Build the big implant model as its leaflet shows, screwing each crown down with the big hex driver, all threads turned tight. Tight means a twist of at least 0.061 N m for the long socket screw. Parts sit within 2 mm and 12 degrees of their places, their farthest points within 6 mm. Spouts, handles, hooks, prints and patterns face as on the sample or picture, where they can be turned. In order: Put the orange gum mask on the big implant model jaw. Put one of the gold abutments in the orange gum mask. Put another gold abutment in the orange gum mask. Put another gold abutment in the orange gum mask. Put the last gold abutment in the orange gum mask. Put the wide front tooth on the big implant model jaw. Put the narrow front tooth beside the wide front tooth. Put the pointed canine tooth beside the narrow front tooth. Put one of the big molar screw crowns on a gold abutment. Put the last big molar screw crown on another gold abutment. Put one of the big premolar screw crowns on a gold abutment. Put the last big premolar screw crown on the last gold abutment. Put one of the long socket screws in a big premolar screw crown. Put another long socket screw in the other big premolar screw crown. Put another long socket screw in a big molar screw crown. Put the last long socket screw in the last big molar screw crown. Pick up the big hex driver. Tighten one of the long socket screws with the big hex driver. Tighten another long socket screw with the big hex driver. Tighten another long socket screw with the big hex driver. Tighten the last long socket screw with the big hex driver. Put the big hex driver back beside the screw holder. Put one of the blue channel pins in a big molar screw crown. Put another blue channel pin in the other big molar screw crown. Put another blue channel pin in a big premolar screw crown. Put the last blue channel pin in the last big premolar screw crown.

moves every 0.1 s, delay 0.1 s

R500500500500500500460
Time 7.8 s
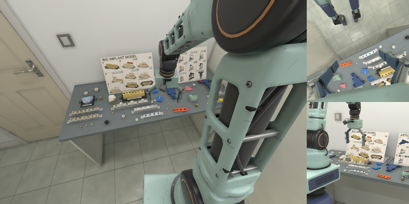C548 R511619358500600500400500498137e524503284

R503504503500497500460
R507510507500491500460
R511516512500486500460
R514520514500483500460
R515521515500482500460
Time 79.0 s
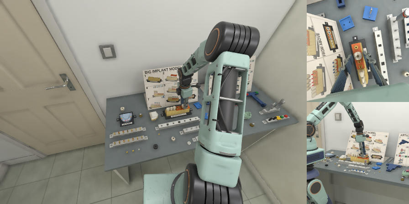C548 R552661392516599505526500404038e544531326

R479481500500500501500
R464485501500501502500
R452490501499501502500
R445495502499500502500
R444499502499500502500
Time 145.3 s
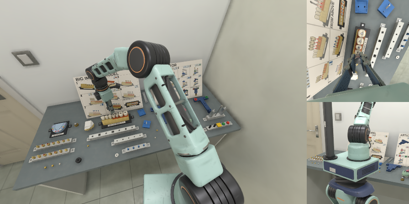C548 R429651372500600499550499413016e492542326

R499501500500555499500
R500501500500555500500
R500501500500555500500
R500501500500555500500
R500501500500555499500
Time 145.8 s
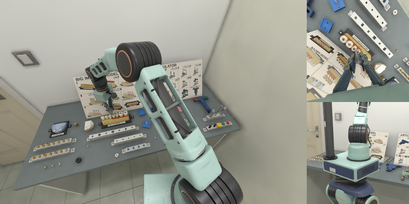C548 R429651372499600499451499413016e486540321

R500501500500554499500
R500501500500555499500
R500501500500555500500
R501501500500554500500
R501501500500555500500
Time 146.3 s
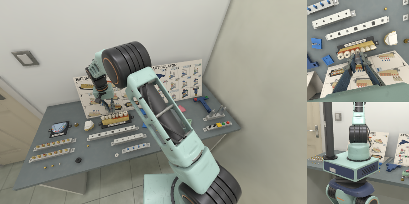C548 R429651372499600500400499497016e480539315

R500501500500555499500
R500501500500555499500
R500501499500555499500
R501501499500554500500
R500501499500554500500
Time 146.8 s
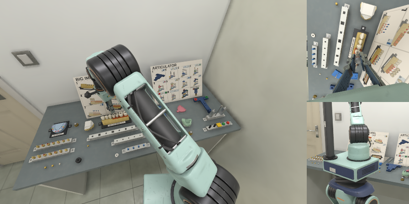C548 R429651372499600499446500584016e474540310

R500501499500555499500
R500501499500554499500
R500501499500544499500
R500501499500533500500
R500501500500518500500
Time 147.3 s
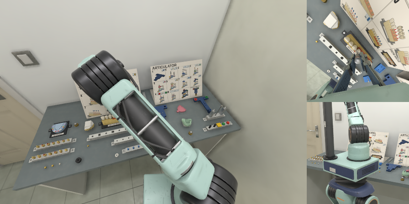C548 R429651372500600500530500595016e468541305

hold
hold
R500499500500498500500
R501498500500496500500
R501496500500495500500
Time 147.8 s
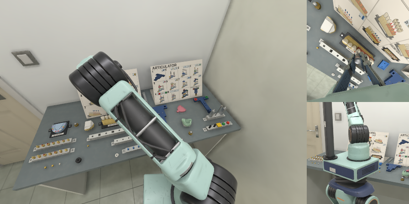C548 R429651372500600500532500595016e468541304

R501496500499493500500
R500497500499484500500
R500499501500474500500
R500499501500462500500
R500500500500452500500
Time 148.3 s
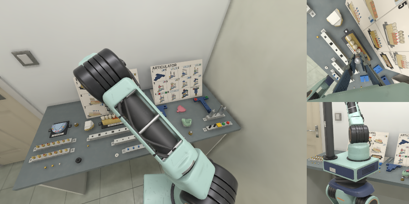C548 R430650372500600499493501600016e471540307

R500500501500447500500
R500500501500446501500
R499499501500446501500
R500500500500447500500
R499500500500447500500
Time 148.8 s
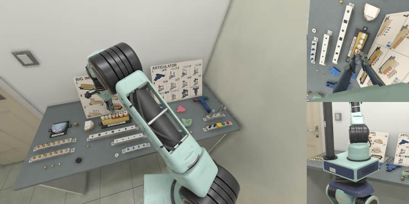C548 R429650372500600500412500548016e477538312

R499500500499446500500
R500499500499447500500
R500500500500446501500
R500500500500446501500
R500500500500447500500
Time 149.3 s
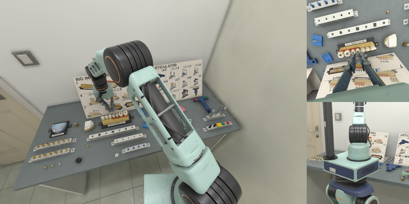C548 R429650372500600499413499451016e483539318

R499500500500447500500
R499500499500447501500
R500500499500446501500
R500500500500446500500
R500500500500446500500
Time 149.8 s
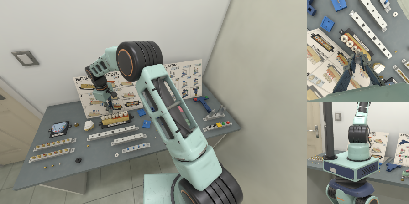C548 R429650372500600500495499400016e489540323

R500500499500446500500
R501500499500446500500
R500500499500446500500
R500500500500446501500
R501500500500446501500
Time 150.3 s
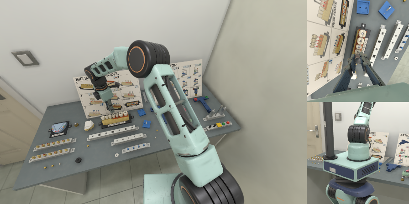C548 R429650372500600499582500442016e495543328

R501500500500446500500
R500500500500449500500
R500500500500457500500
R501500500500467501500
R500499499500482501500
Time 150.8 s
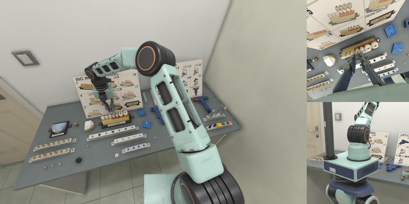C548 R430650372500600499597500524016e500546332

hold
R500500500
R500500500500500500500
R500500500
R500501500500499499500
R501503500
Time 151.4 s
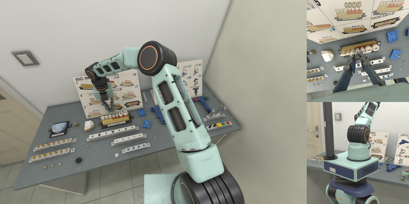C548 R429650372500600499595500530016e500546332

R501504501
R500504500
hold
R501502500
hold
hold
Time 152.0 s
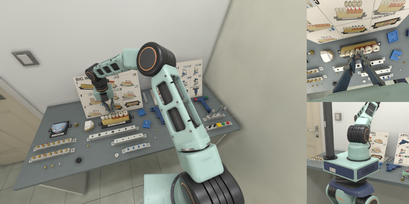C548 R429651372500600500595500530016e499546333

R500501500499512500500
R500501500499526500500
R500501500500540499500
R499501499500549498500
R499501500500554499500
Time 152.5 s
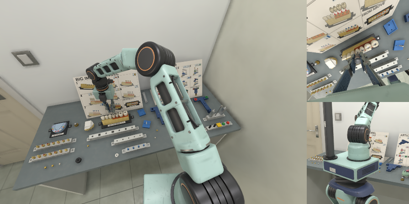C548 R429651372500600499599500485016e496545330

R499501500500555499500
R499501500500554499500
R499502500500554499500
R500502500500555499500
R500501501500555499500
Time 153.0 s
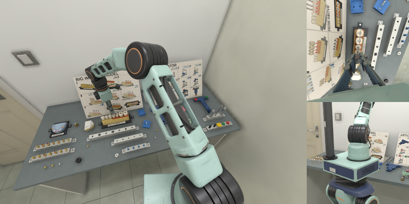C548 R429651372500600499539499408016e490542325

R500501501500554499500
R500501501501554499500
R500501501501554499500
R500501501500555499500
R501501501500555499500
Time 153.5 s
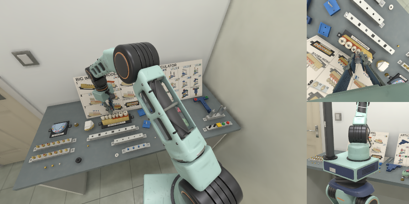C548 R429651373500600499442499419016e484540320

R501501500501555499500
R501501500501554499500
R501501500501554499500
R501501500500555499500
R501501500500554499500
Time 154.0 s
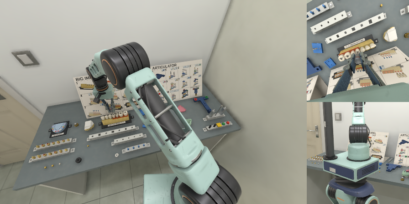C548 R429651373500600499400500509016e478539314

R501501500500554499500
R501501500501555499500
R501501499501554499500
R501501499500555499500
R501501500500555498500
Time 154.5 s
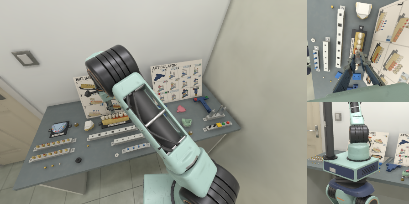C548 R429651372499600499455500589016e473540309

R500501499500553498500
R500501499501544499500
R501501499500532499500
R500500500500516499500
R500498500500503499500
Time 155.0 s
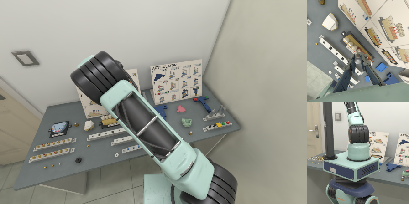C548 R429651372500600499532501595016e468542305

R501496500500497500500
R501495500500493500500
R500497500500484500500
R499499501500474500500
R500500501500462500500
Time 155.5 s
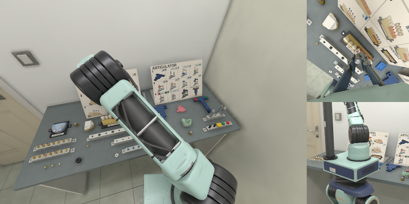C548 R430650372500600499515501599016e470541306

R500500501499452500500
R500499500499447500500
R500500500499447501500
R500500500499447501500
R499500501500446501500
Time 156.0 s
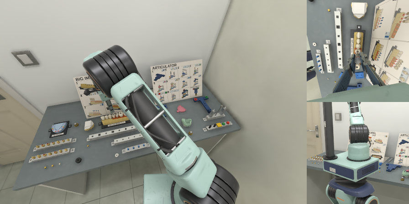C548 R430650372500600499431501572016e475539311

R499499501500447501500
R499500500500446500500
R500500500500447500500
R500500500499447500500
R499499500499447501500
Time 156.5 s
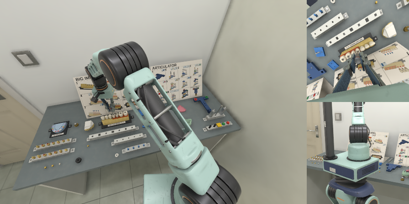C548 R429650373500600499402500480016e481539316

R499500500499446501500
R500500499500447501500
R500500499500447501500
R500500499500446500500
R500500500500446500500
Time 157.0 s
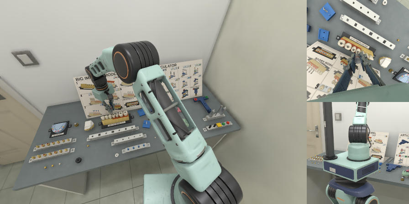C548 R429650373500600499465499406016e487540322

R500500500500447500500
R500500499500447501500
R500500499500446501500
R500500499500446501500
R500500500500447500500
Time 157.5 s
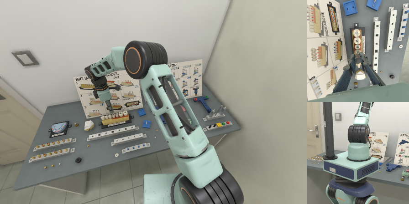C548 R429650372500600499561500421016e494542327

R501500500500447500500
R501500500500446500500
R501500500500447501500
R500500499499457501500
R500500499500468500500
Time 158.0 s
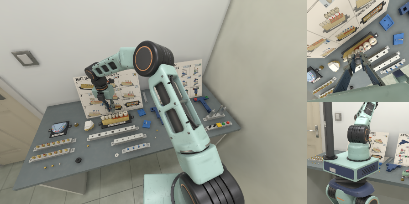C548 R429650372500600499600500507016e499545332

R500500500500483500500
R500500500500494500500
hold
hold
hold
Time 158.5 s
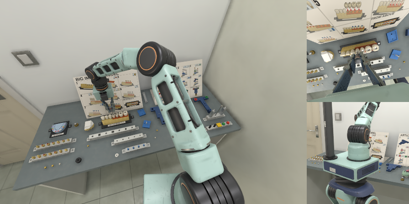C548 R429650372500600499596500529016e499546332

R501502500
R501504499
R500504500
R500503500
hold
hold
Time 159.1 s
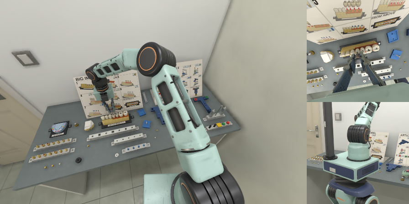C548 R429651372500600499596500529016e499546332

R500501500500512500500
R500501500500526500500
R499501500500540499500
R499501500500549499500
R499501500500554499500
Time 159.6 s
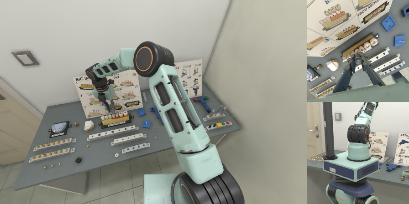C548 R429651372500600499597500474016e496544330

R499501500500555499500
R499501501500555499500
R499501501500554499500
R500501501500554499500
R500501501500554499500
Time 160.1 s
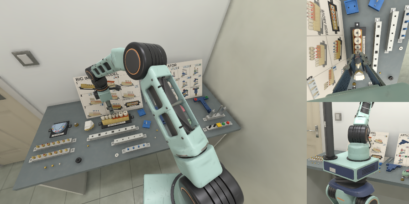C548 R429651372500600499528499404016e490542325

R500501501501554499500
R500501501501554499500
R500501501501555499500
R500501501500555499500
R501501501500554499500
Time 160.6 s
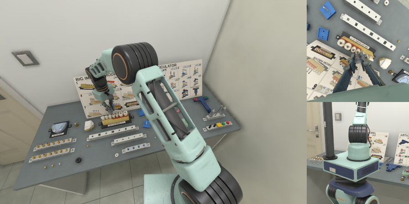C548 R429651373500600499433499426016e484540320

R501501501501554499500
R501501500501554499500
R501501500501555499500
R501501500501554499500
R501501500500554499500
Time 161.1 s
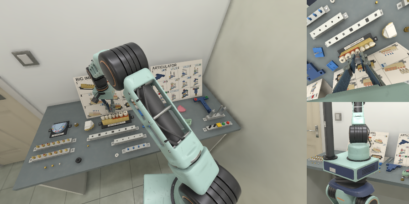C548 R429651373500600499402500519016e478539314

R501501500500554499500
R501501500501554499500
R501501499501554499500
R501501500500554499500
R500501500500554499500
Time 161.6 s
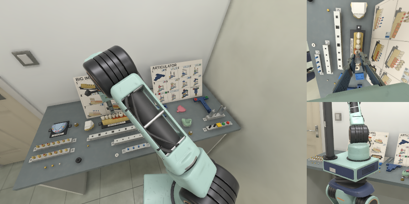C548 R429652372499600499465501594016e472540309

R500501499500553499500
R500501499501544499500
R500501500501532499500
R500499500500516499500
R500498500500502499500
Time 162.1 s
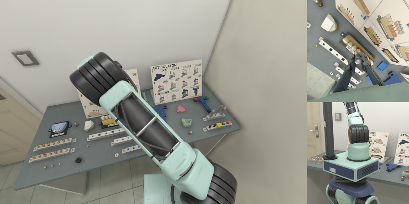C548 R429652372500600499533501594016e468542305

R500496500500496500500
R501495500500494500500
R500497501500485500500
R499499501500473500500
R500499500500461500500
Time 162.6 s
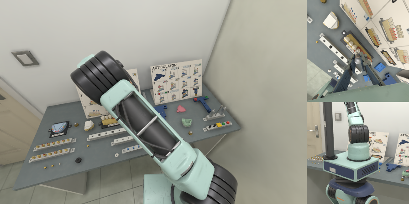C548 R429650372500600499509501600016e469541306

R500499500500452501500
R500500501499448501500
R500501501499447500500
R499500500500446500500
R499499500500446501500
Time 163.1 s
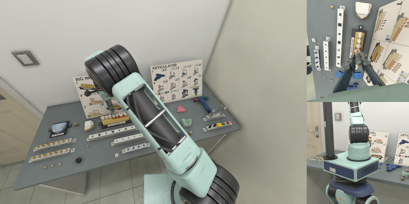C548 R429650372500600499423501564016e475539311

R500499500500447501500
R500500501499447500500
R499500500499446500500
R499500500500446500500
R500500500500446501500
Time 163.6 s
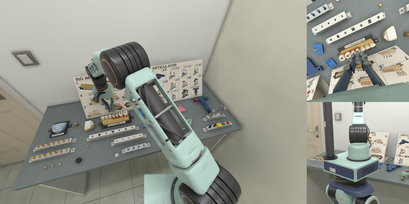C548 R429650373500600499405500469016e481539316

R500500500500447501500
R500500500500446501500
R499500499500446500500
R500500499500447500500
R500500499500446500500
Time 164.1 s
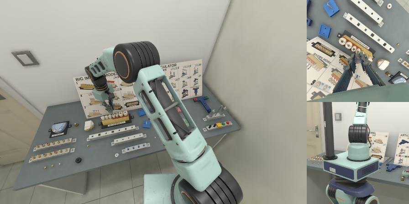C548 R429650373500600500475500403016e487540322

R500500499499447500500
R500500499499447500500
R500500500500447501500
R501500500500447501500
R501500499500446501500
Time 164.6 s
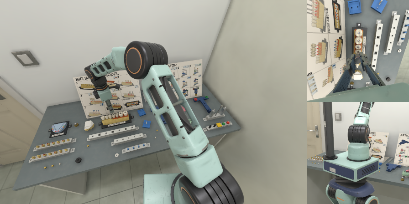C548 R429650372500600499569499427016e493542327

R500500499500447501500
R500500500500446501500
R501500500500448500500
R501500500500456500500
R500500500500468500500
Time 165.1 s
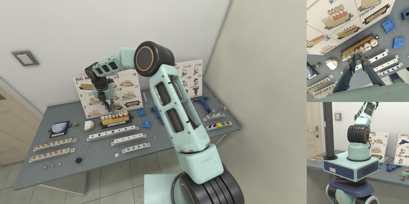C548 R429650372500600499599500514016e498545331

R500500500500483500500
R500500500500494500500
hold
hold
R500501499
R500502499500500500500
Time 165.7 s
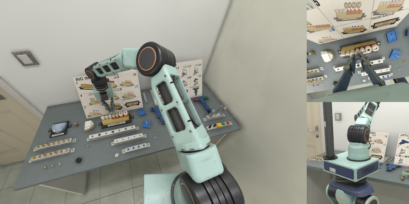C548 R429650372500600499596500529016e499546332

R500503499
R500504500
R500503500
hold
hold
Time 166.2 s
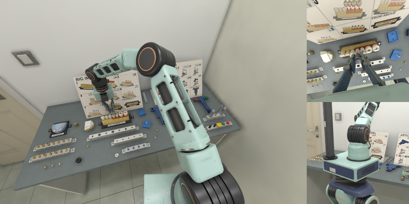C548 R429652372500600499596500529016e499547332

R500501500500511500500
R500501500500525500500
R500501500500538500500
R499501500500546499500
R499501500500550499500
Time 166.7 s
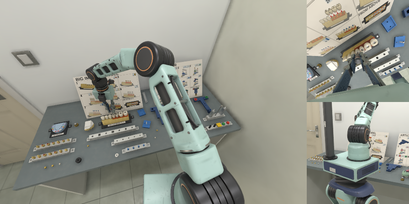C548 R429652372500600499597500478016e496544330

R499501500500551499500
R499501500500552500500
R499501500500551499500
R499501501500551499500
R500501501500551499500
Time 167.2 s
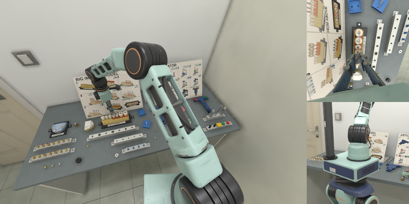C548 R429652372500600499537499407016e490542325

R500501501500551500500
R500501501500552500500
R500501501500552499500
R500501501500551499500
R500501500501550499500
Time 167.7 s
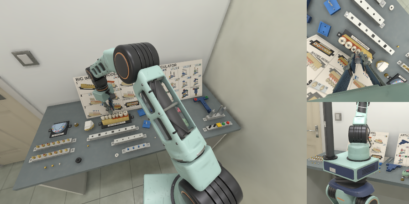C548 R429652373500600499444499417016e485540320

R501501500501551499500
R501501500500552499500
R501501501500552500500
R501501500500551499500
R501501500500551499500
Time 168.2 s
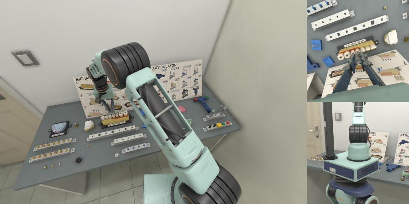C548 R429652373500600499400500499016e479540315

R501501500500551499500
R501501500501551499500
R501501499501552499500
R501501499500550499500
R500501500500537500500
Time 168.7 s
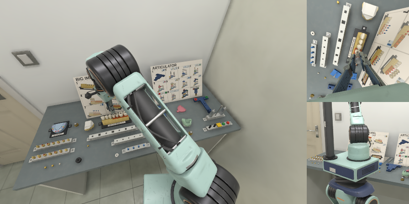C548 R429652372500600499440500580016e473540310

R500501500500523500500
R500501500500511499500
hold
R500501500500501500500
hold
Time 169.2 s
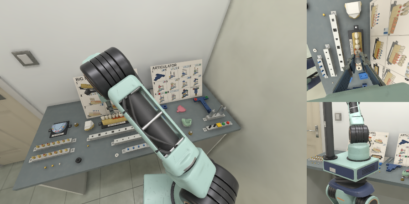C548 R429652372500600499458500591016e472540309

hold
R500499500500498500500
R500497500500496500500
R500490500499496500500
R501485501500495500500
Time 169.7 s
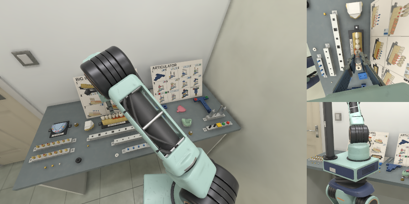C548 R429650372500600499455501589016e473539309

R505487502500489500500
R509493502500484500500
R512499503500482500500
R512502502500480500500
R508502501499472500500
